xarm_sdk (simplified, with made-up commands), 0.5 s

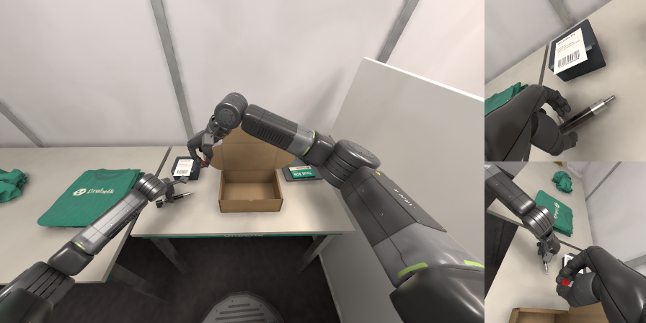R 485 93 270, 0 -1 -100, 38 92 -1, 0, tips 16 39 124, 24 51 125, 7 57 125, -10 43 56, -22 42 51. L 533 280 33, 0 0 -100, -95 -31 0, 36, tips 15 -21 124, 23 -72 125, 6 -72 125, -10 -40 66, -22 -39 60. Base. Camera 81 -5 644, 73 -6 -68, -8 -100 0
right.set_servo_cartesian([484.9, 92.8, 269.7, -179.7, 0.0, 157.7])
right.set_gripper_position(2)
right.move_thumb(15.8, 38.5, 123.8)
right.move_index(23.6, 51.0, 125.0)
right.move_middle(6.6, 56.6, 124.8)
right.move_ring(-10.4, 43.1, 55.7)
right.move_little(-21.9, 41.7, 50.8)
left.set_servo_cartesian([532.9, 280.0, 32.9, 179.9, -0.1, -72.1])
left.set_gripper_position(317)
left.move_thumb(15.2, -21.4, 124.0)
left.move_index(23.4, -72.3, 125.1)
left.move_middle(6.0, -72.2, 124.8)
left.move_ring(-10.0, -40.0, 66.4)
left.move_little(-21.6, -39.0, 60.0)
base.move(0.0, 0.0, 0.0)

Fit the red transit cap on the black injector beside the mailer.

right.set_servo_cartesian([484.7, 92.7, 269.8, -179.7, 0.0, 157.7])
right.set_gripper_position(0)
right.move_thumb(14.9, 50.6, 119.8)
right.move_index(22.1, 46.2, 123.0)
right.move_middle(6.1, 48.7, 121.0)
right.move_ring(-10.6, 43.4, 55.4)
right.move_little(-21.3, 41.3, 51.3)
left.set_servo_cartesian([532.7, 280.2, 15.4, 180.0, -0.2, -72.1])
left.set_gripper_position(321)
left.move_thumb(15.4, -21.1, 124.0)
left.move_index(23.4, -72.4, 125.1)
left.move_middle(6.0, -72.3, 124.8)
left.move_little(-21.3, -39.1, 60.1)
